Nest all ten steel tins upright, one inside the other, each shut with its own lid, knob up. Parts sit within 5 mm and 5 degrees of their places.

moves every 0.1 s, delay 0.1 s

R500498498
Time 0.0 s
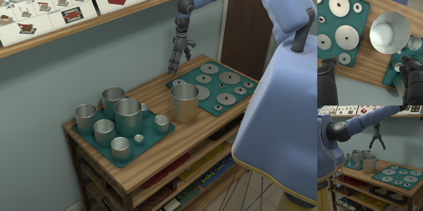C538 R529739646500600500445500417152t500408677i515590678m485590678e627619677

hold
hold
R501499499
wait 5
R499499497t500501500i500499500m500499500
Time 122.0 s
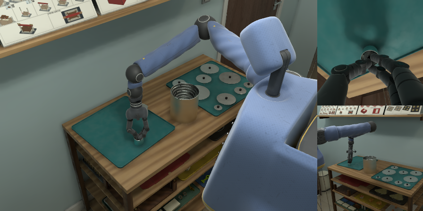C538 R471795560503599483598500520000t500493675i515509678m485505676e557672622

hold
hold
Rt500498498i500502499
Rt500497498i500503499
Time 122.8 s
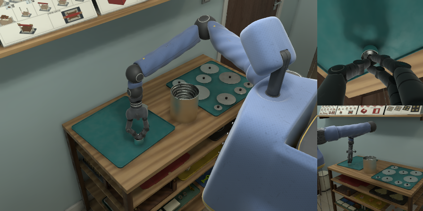C538 R471795560503599483598500520000t500490675i515512678m485502675e557672622

Ri500497501
hold
hold
Ri500501500
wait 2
R500494498t500490502i500509500m500515503
R500489498t500482502i500517500m500519502
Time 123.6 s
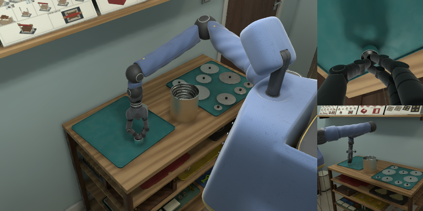C538 R471795560503599483598500520000t500490675i515510679m485503676e557672622

R500487499502500500500t500481501i500517499m500524502
R500488500504500501500
R500491500508500502500
R500495500511500502500t500498500
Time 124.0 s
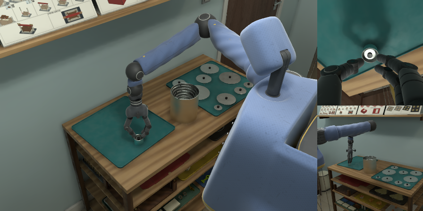C538 R471791560503599486598500520031t500472676i515526678m485525678e557669622

R500500499510500502500
R499504499507500501500
R500504500504500501500
hold
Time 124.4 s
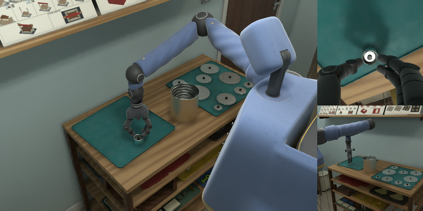C538 R471791561500600499598500520036t500470676i515528678m485529678e553666619

hold
hold
hold
R500499498
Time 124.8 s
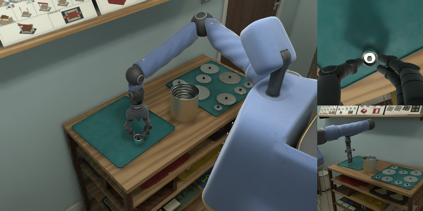C538 R471792562500600500598500520036t500470676i515528678m485529678e553666619

R500499498
R500499498
R500499498
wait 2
R501504499
R501508499
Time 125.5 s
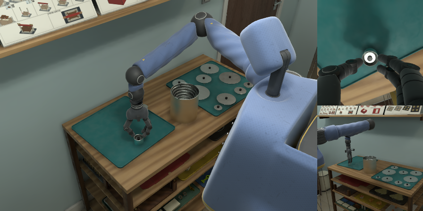C538 R471792561500600500598500520036t500470676i515528678m485529678e552667619

R501509499
R500507499
R501504498
hold
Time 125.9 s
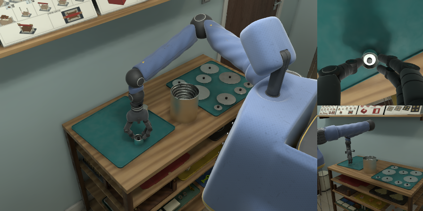C538 R471796562500600500598500520036t500470676i515528678m485529678e552669619

hold
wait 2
Rt500504500i500497500m500496500
Rt500511500i500489500m500488500
Rt500512500m500488500
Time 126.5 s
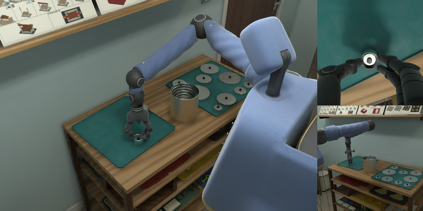C538 R471796561499600500598501520035t500470676i515528678m485528678e552669619

Rt500505500i500499500m500497500
Rt500502499i500498499m500498499
Rt500504497i500496498m500496497
R500501499
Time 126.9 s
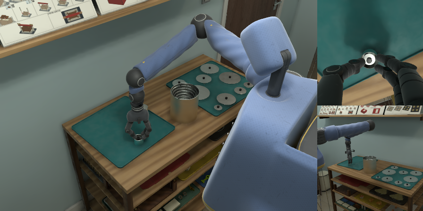C538 R471795561499600500598501520024t500476677i515524679m485523679e552669619

hold
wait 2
R500493499t500512496i500491497m500490497
R500485502t500522491i500483494m500482494e503488500
R500477513500501500500t500530486i500477490m500476490e508484502
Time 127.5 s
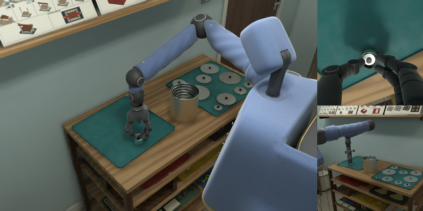C538 R472795561500600500598500520025t500476676i515523678m485523678e552669619

R501473526
R502472539500502500500
R503475547i500476491e523477507
R502476552501502499500e522470505
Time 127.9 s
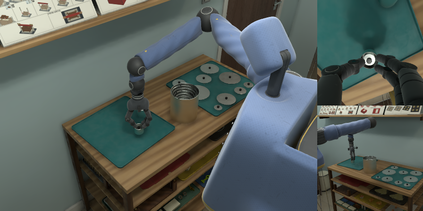C538 R472785572500600500598500518024t500476676i515523678m485522678e559662622

R501477552501503500500e522476505
R502479552500503500500e523487507
R503481552500503500500e520492506
R503484553501503500500
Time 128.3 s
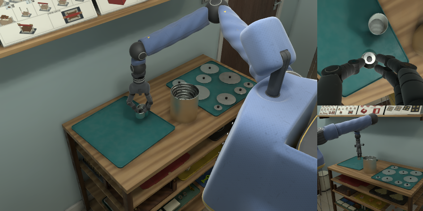C538 R473775597500600500599500514024t500476676i515523678m485522678e569651624

R502488549501502500500
R501495542
R501504531501501500500
R501511517
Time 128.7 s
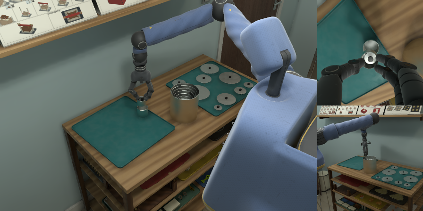C538 R474772617500600499599500512024t500476676i515523678m485522678e576650626

R501513505
R500508499
hold
hold
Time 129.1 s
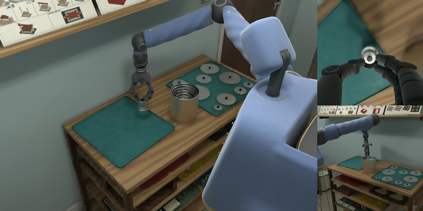C538 R475777620500600500599500511024t500476676i515523678m485522678e576653627

hold
hold
hold
R500498499
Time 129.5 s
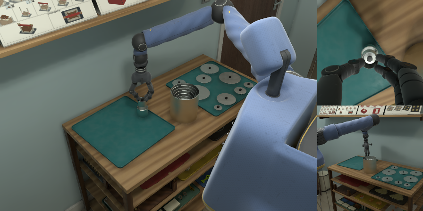C538 R475777620500600500599500511024t500476676i515523678m485522678e576653627

hold
hold
hold
R501503498
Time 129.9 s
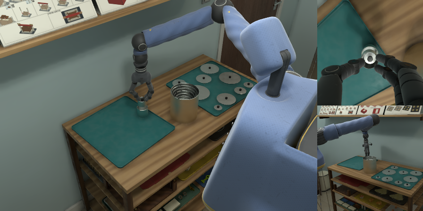C538 R475777620500600500599500511024t500476676i515523678m485522678e576653627

R501508498
R501510498
R501510498
R501511498e496507500
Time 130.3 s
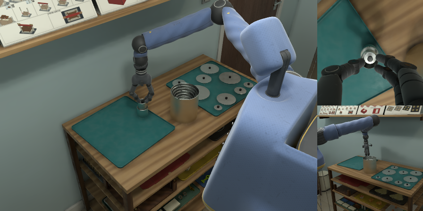C538 R475781620500600500599500511024t500476676i515523678m485522678e575655627

R500511499e496507500
R500511499e496508500
R501512499
R501511498
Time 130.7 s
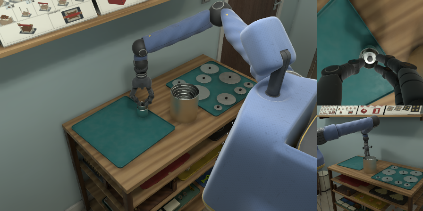C538 R475786620500600500599500511024t500476676i515523678m485522678e574657627

R500509498
R500504498
hold
hold
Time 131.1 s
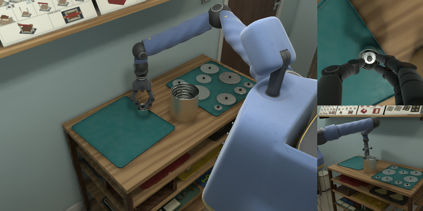C538 R475790620500600500599500511024t500476676i515523678m485522678e574659627

Ri500477490
Rt500520491i500485494m500485494
Rt500502498i500500498m500500498
Rt500489501i500511500m500511500
Rt500486501i500513500m500513500
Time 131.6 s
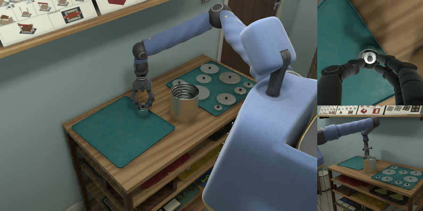C538 R475790620500600500599500511025t500476675i515524677m485523677e574659627

Rt500486501m500513501
Rt500494500i500505500m500506500
Rt500499500m500502500
R500498499
R500496499
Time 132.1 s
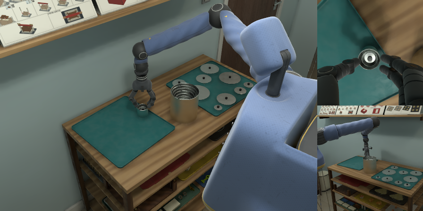C538 R475790620500600500599500511050t500463676i515535678m485536678e574659627

R500494499
R500492498500497500500
R500491498500492500500
R500493499500487500500
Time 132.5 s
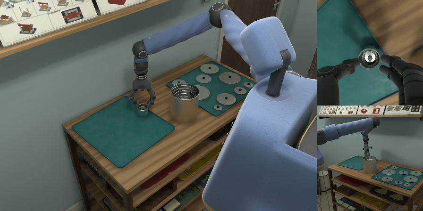C538 R475788620500600500599500514050t500463676i515535678m485536678e574658627

R500496499500484500500
R500499499500483500500
R500500499500482500500
R500499499500483500500
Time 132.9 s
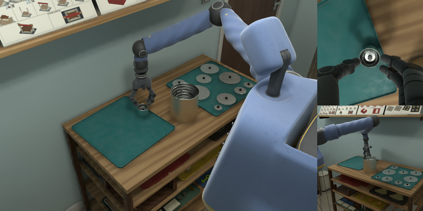C538 R475787620500600500593500537050t500463676i515535678m485536678e574656627

R500499499501486500500
R500498498501492500500
R500498498500497500500
hold
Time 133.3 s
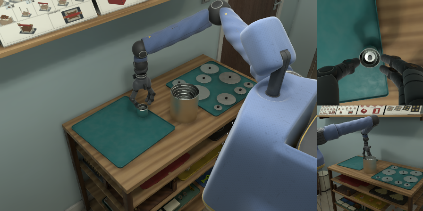C538 R475787620500600500586500552050t500463676i515535678m485536678e573655626

hold
R501504499e498504500
R501510499e497506500
R501511499
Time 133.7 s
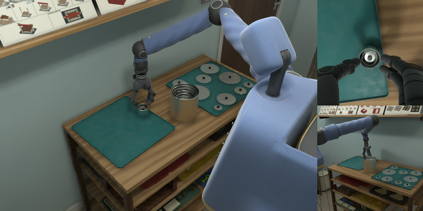C538 R475788620500600500586500552050t500463676i515535678m485536678e573655626

R501508499
hold
hold
hold
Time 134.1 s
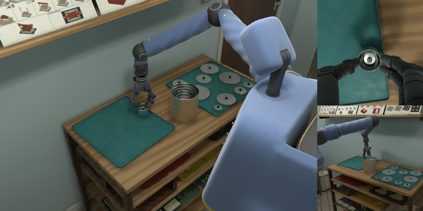C538 R475791620500600500586500552050t500463676i515535678m485536678e572657626

R500500499
Rt500504500i500496500m500496500
Rt500512500i500489500m500489500
Ri500489500m500489500
Rt500504500i500501500m500498500
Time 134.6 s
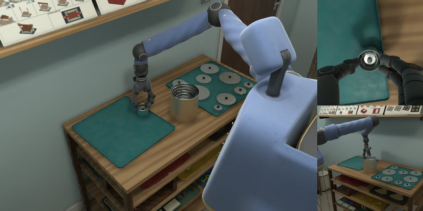C538 R475792620500600500586500552044t500466676i515532678m485532678e572657626

Rt500502499i500498499m500498499
Rt500505498i500496499m500496499
Ri500495499
hold
Rm500496499
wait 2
R501494498t500511497i500491498m500492498
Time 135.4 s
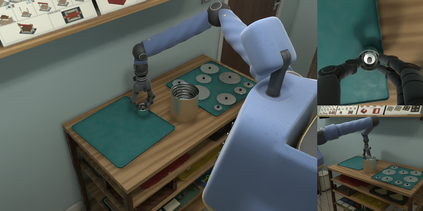C538 R475791621500600500586500552038t500469676i515530678m485530678e572657626

R502485498m500491498
R508473499500498500500t500512496i500490497
R516464499500496500500t500513496m500490497
R523457498500494500500t500514496i500489497m500489497
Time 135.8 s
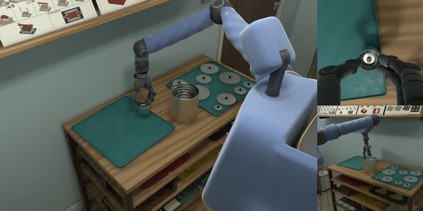C538 R477784621500600500585500553037t500470676i515529678m485529678e575654627

R527453498500493500500t500515495i500488497e529473502
R528450499500492500500m500488497
R529450499500491499500t500516494i500487496m500487496
R531451499500489499500
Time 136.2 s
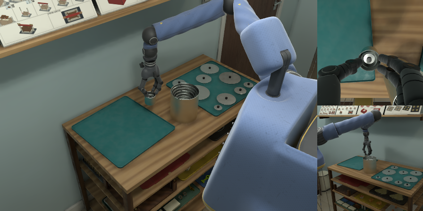C538 R488765620499600500578501562037t500470676i515529678m485529678e588642628

R532453499500488499500t500518494i500486496m500486496
R536455499500486499500e538479498
R539459499500485499500t500519493i500485495m500485495e541482498
R544468499500483499500e545488499
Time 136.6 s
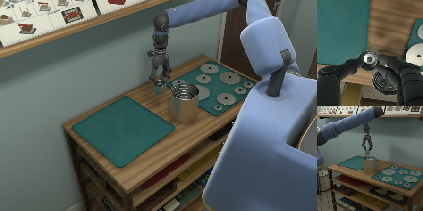C538 R503747620499600501565500576037t500470676i515529678m485529678e605633627

R547479498499482499500t500521493i500483495m500484495e546496500
R550490499499482499500e548503500
R550497499500483499500t500522492i500482494m500482494
R545501499500486499500
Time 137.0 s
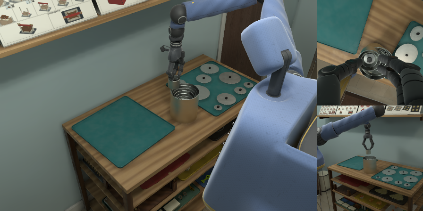C538 R523740620499600500544500590037t500470676i515529678m485529678e626630627

R536503498500490499500t500524491i500481494m500481494
R521508498500494499500
R509509498t500525490i500480493m500480493
R502506498
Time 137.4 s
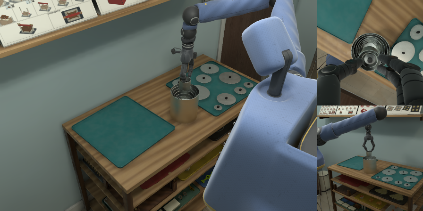C538 R535742620499600500533500595037t500470676i515529678m485529678e641635627

Rt500527490i500479493m500479493
hold
Rt500528489i500477493m500478493
R501499498
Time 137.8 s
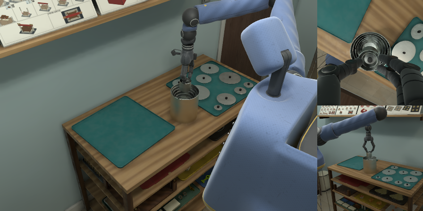C538 R536744620500600500532500595037t500470676i515529678m485529678e641635627

R501505498t500530488i500476492m500477492
R500512499
R500519499t500531487i500475491m500475491
R500523499e496509503
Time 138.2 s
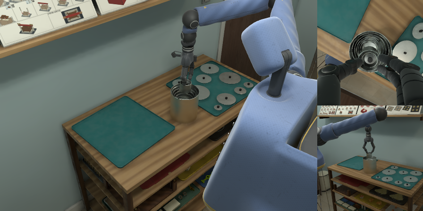C538 R536748620500600500532500595037t500470676i515529678m485529678e640637627

R500526498
R500526498
R501527498
R501527498
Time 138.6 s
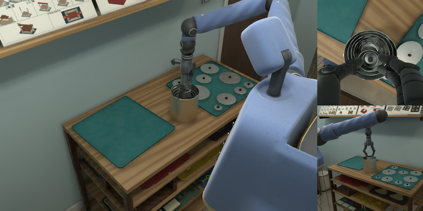C538 R536760620500600500532500595037t500470676i515529678m485529678e638641629

R500523498
R499518499e496507502
R499513498
R500510498
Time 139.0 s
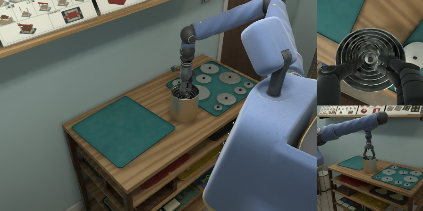C538 R536770620500600500532500595037t500470676i515529678m485529678e636645631

R500509499
R500509499
R499509499
R499508499
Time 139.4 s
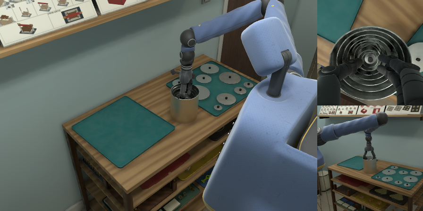C538 R536774620500600500532500595037t500470676i515529678m485529678e635647631

R499504499
hold
hold
hold
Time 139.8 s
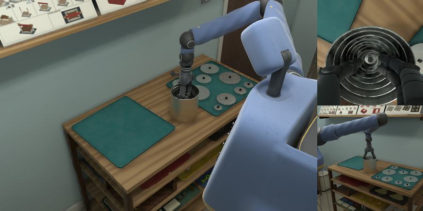C538 R535777620500600500532500595037t500470676i515529678m485529678e633648631

Rt500528489i500478492m500478492
Rt500516495i500487496m500487496
Rt500502499i500499499m500499499
Rt500497501i500503500m500503500
Rt500496501
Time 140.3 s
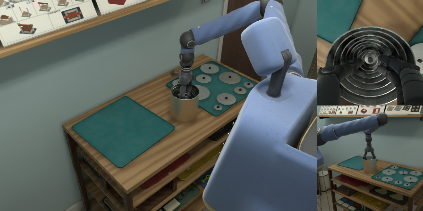C538 R535777620500600500532500595037t500470676i515529678m485529678e634648631

Ri500503500m500504500
Rt500498500
hold
R501497499
R501494499m500503501
